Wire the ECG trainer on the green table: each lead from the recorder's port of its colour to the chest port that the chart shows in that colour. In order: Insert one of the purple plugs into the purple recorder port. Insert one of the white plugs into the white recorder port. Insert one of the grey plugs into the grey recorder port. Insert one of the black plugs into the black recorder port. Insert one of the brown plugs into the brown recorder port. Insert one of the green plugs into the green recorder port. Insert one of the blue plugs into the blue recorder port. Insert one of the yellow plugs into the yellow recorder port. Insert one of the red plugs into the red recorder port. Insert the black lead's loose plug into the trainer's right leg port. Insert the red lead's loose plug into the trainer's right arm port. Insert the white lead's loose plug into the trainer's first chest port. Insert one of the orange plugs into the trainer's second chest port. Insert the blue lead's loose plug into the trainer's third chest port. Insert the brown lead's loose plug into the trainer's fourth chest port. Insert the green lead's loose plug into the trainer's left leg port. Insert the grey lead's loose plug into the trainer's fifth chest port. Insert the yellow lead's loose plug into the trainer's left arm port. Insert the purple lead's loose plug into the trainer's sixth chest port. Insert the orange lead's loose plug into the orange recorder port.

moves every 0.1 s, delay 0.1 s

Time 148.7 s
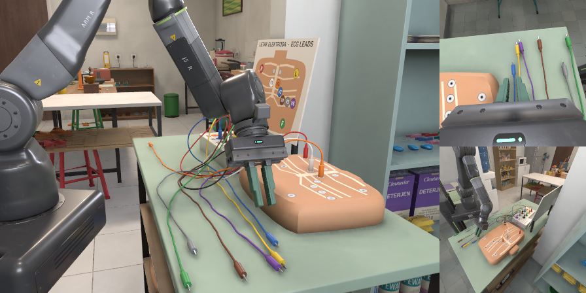C516 R520574408516583446404500471015e467446435

hold
hold
hold
R501502491
R503505483
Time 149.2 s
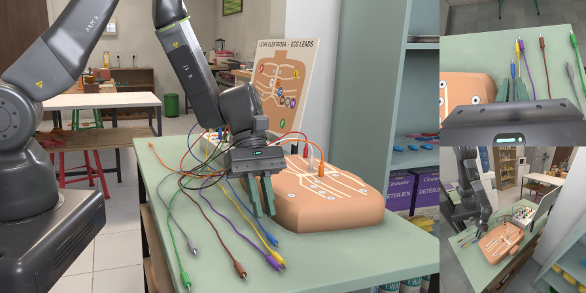C516 R520578407517582445405500470015e470449435

R504507483
R503507488
R501508492
R500508495
R500507497
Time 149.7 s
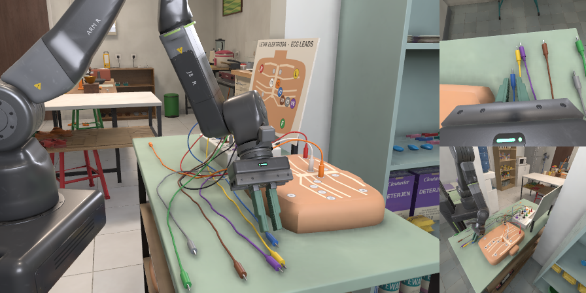C516 R522582400517582445405500470015e474451430

R500506498500500500486
hold
R499501500
hold
hold
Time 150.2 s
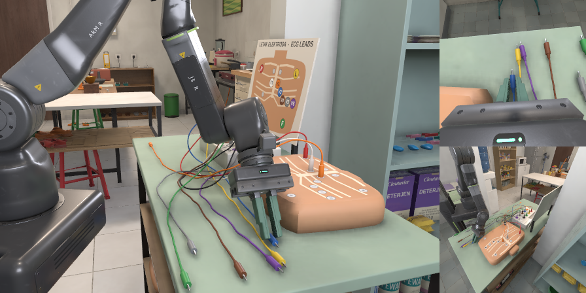C516 R523584399517582445405500470011e476453430

hold
hold
hold
R498490504
R497478507502501500500
R496468509509502502500
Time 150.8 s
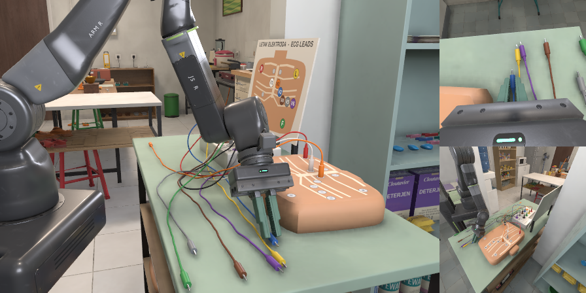C516 R523583400517582445405500470011e475452430

R496464511517503505500
R496460513522504506500
R497459516526505507500
R500461520527505507500
R503466522525504506500
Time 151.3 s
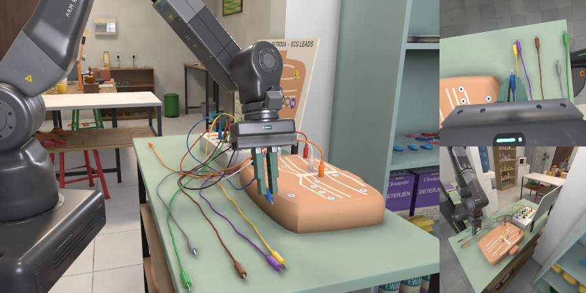C516 R521563406507596474403500477011e457437424

R503479515516502504500
R501492506
hold
hold
hold
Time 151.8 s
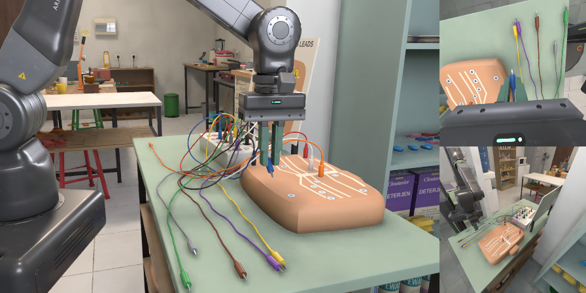C516 R522554412500600497402500480011e452434420

R510492512513502502500
R522483525526505504500
R529483529531505505500
R531487529531505504500
R532491528532505503500
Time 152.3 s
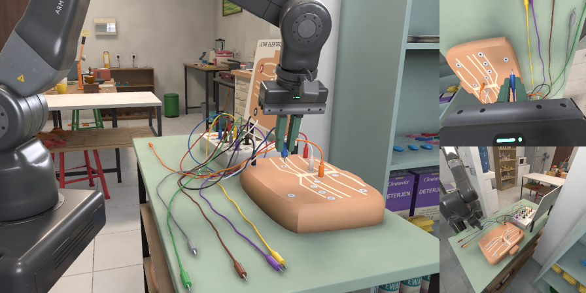C516 R532548422495594533401499486011e458437416

R533496527532505502500
R532504525532505502500
R530512523530505502500
R523522518522504501500
R516529514512502500500
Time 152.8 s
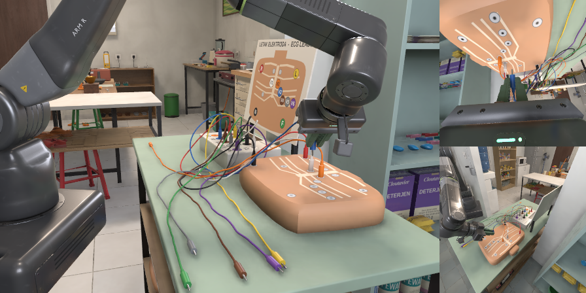C516 R549550436495563578400499495011e477452407

R509529509
R503525505
R500514502
hold
hold
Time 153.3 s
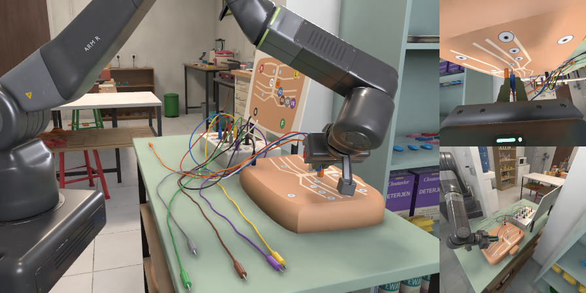C516 R552562439496557582400500496011e487464406

hold
R499503501
R500507501
R500508500
R499507500
R499509500
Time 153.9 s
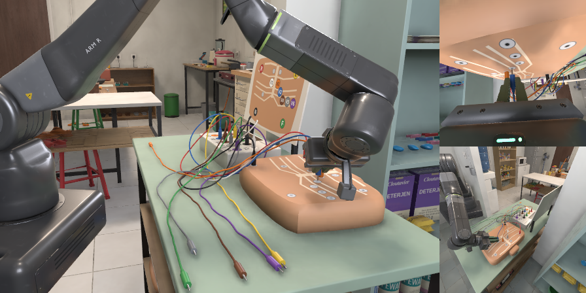C516 R553565439496557582400500496011e488465406

R499512501
R500512501
R500510501
R500508501
R499506501
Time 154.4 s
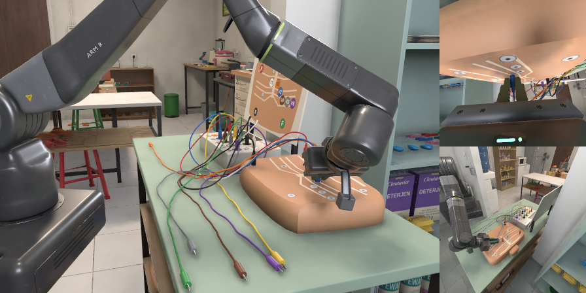C516 R552569439496556583400500495011e490468405

R499502501
R499498501498501500500
hold
hold
R500498501500500500514
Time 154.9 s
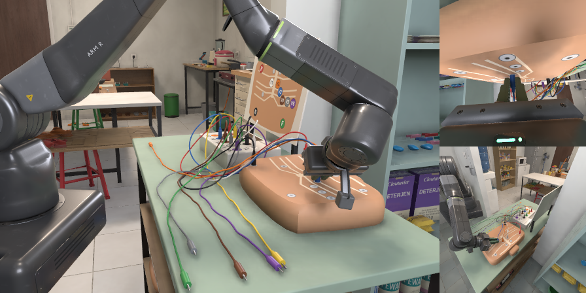C516 R552569439497557582400500496011e490467406

R500498500500500500508
hold
hold
hold
R499499501
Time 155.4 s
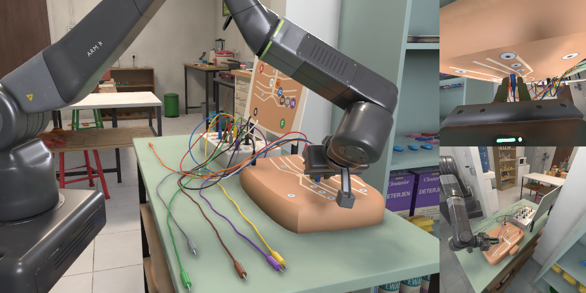C516 R553568439497557582400500496019e490467406

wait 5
R498492490
R498484479499500500500
R495478471493499499500
R492476470486498499500
R485475472478497499500
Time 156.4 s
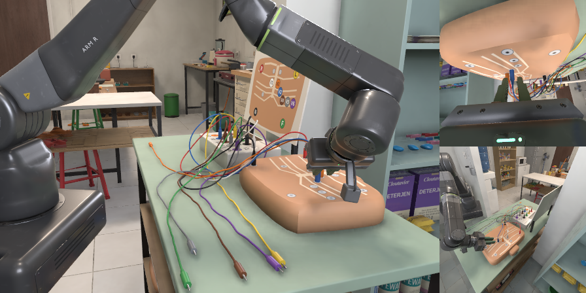C516 R552562431497561579400500496019e486463403

R479477474472496499495
R473481477469496498500
R469487478468496497500
R466494477468495497505
R465499476468495497500
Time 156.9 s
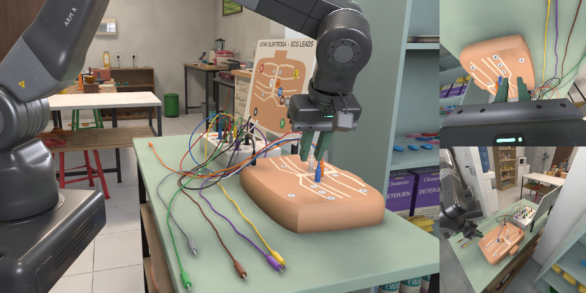C516 R540551417496591540401500490014e468444410

R465503476467496496500
R465505476467496496500
R466507477468496495500
R467509477468496494500
R468512476468495494500
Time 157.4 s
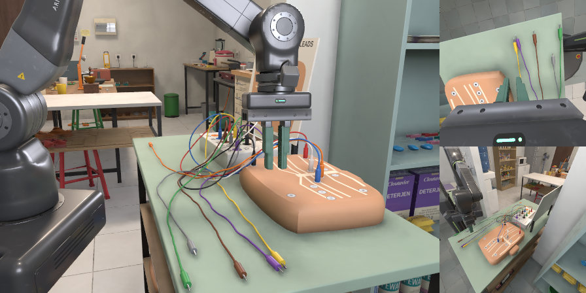C516 R522553403503598482402500482014e452434420

R470516476469495494500
R473523478469496493500
R478527480470496492500
R485529483472495492500
R491529487476496493500
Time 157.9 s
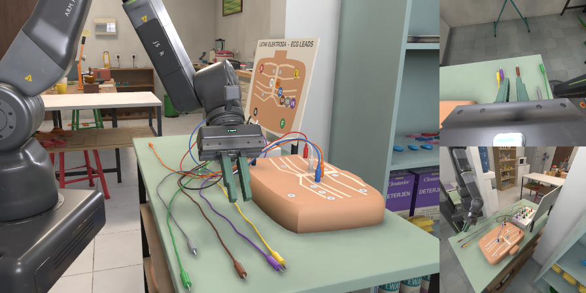C516 R507564390517570431403499475014e460440427

R496527491485497495500
R498523493494498497500
R498513495
R499504498
hold
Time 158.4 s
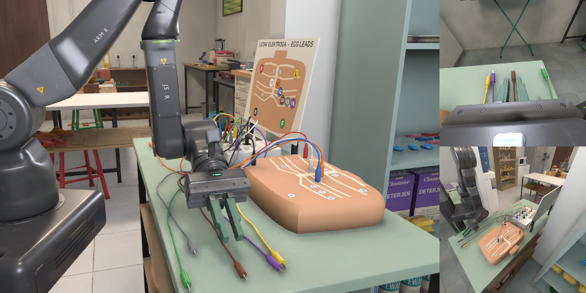C516 R505577385526550417405500470014e480458430

hold
hold
hold
R500499501
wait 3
R502502490
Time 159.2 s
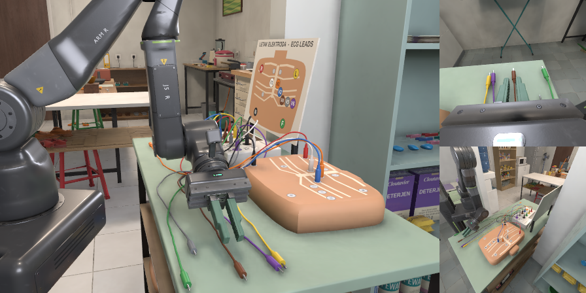C516 R505577385526550418405500470014e480457430

R504505481500501500500
R504507480
R502508485
R501508490
R501508494
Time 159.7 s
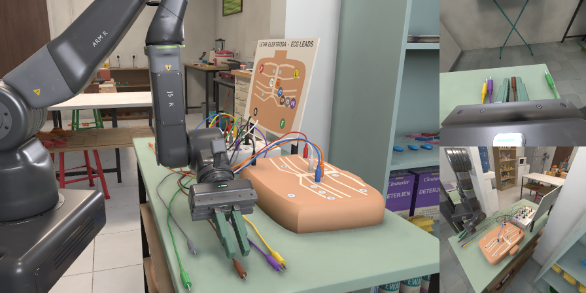C516 R507580377525551417404500471014e484460422

R500508497
R500507499500500500486
hold
hold
hold
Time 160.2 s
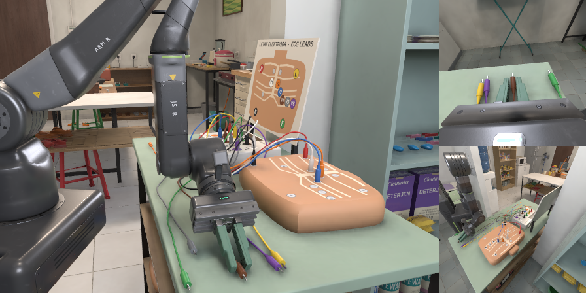C516 R507584375525551417404500471014e488464420

hold
hold
hold
hold
R499500500
hold
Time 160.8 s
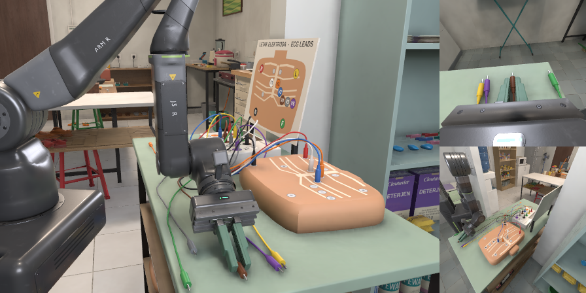C516 R507584375525551417404500471011e487464420

hold
R498489504
R497478507
R496470509506502502500
R496466511513504504500
R496460514519505505500
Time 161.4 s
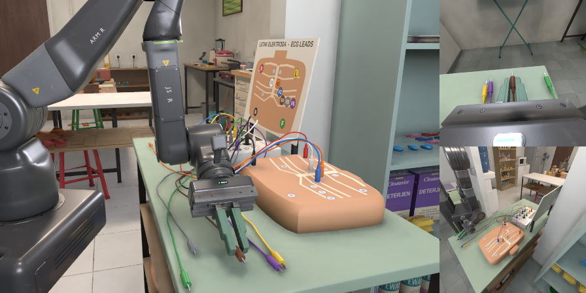C516 R507576378523554419404500472011e479455422

R496457518522505505500
R500462522522505504500
R505471523519504504500
R505484515511502503500
R501495506
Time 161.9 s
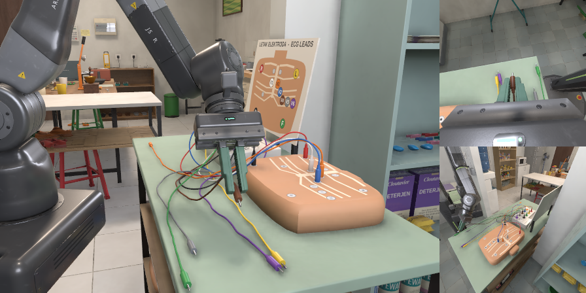C516 R507556388512582444402501480011e448433421

hold
R499500500500501500500
hold
R499499500500500500500
hold
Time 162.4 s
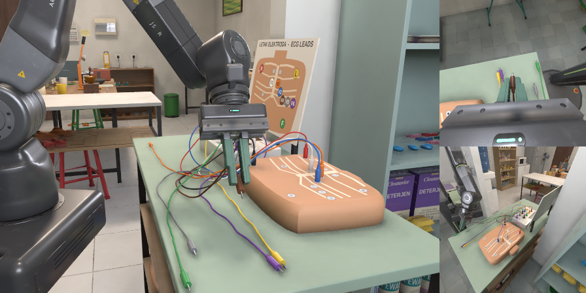C516 R507554389510584446402500481011e447432421

R500498502502500500500
R510492514510503502500
R521486527520505503500
R530485535526506504500
R534487537529506504500
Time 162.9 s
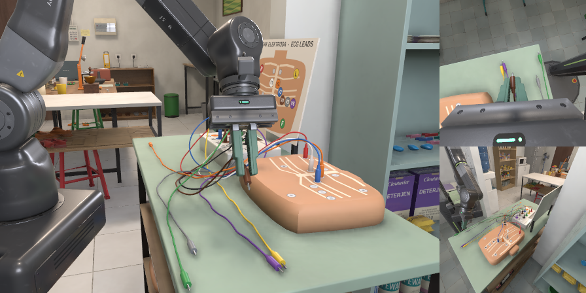C516 R512551395506591459401500485011e445431421

R536490538530506503500
R537492537530506502500
R537496536530506501500
R537501535530506500500
R535509533530507499500
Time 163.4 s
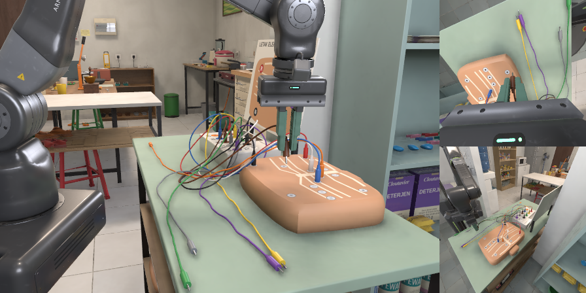C516 R532547416499599513400500496011e456436417

R532516530528507499500
R525523524519504499500
R517527517509502500500
R508527510
R503524505
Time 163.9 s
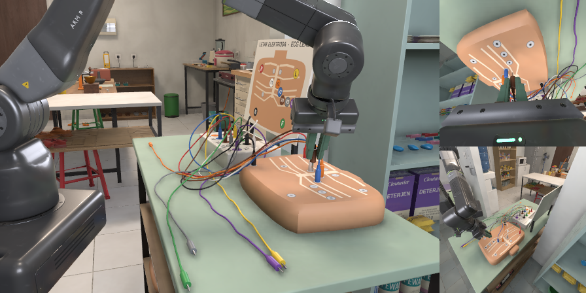C516 R547556430502586550400500505011e473448414

R500514502
hold
hold
hold
hold
R499503500
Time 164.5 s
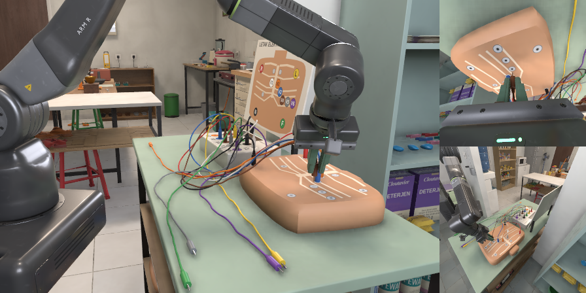C516 R548563432502586551400500505011e476451414

R500507500
R500508500
R499507500
R498509500
R499512500
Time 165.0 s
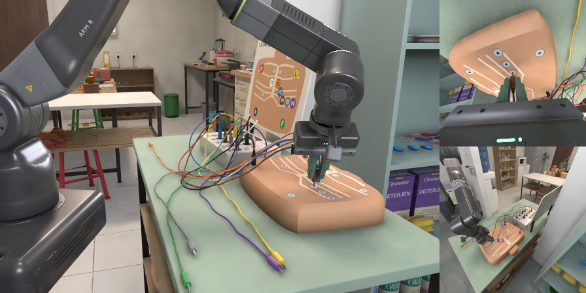C516 R549566431502586551400499505011e478453414

R499512501
R499510501
R499507501
R499506501499500500500
R499502501
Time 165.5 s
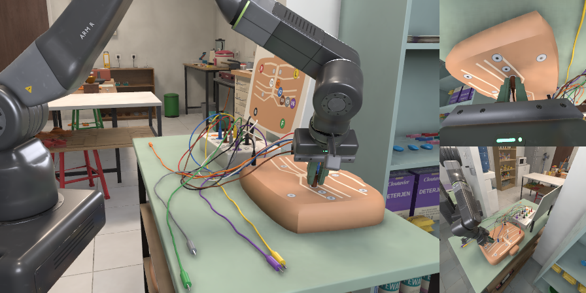C516 R549569431502586551400500505011e480455414

R499499501
R499498501
hold
hold
R499498500500500500514
R499498500500500500508
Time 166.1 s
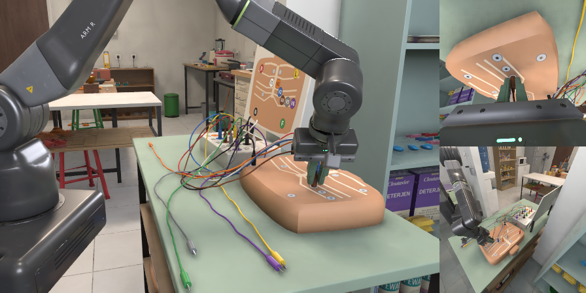C516 R549569431502586550400500505011e479454414

hold
hold
hold
hold
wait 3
R498487493
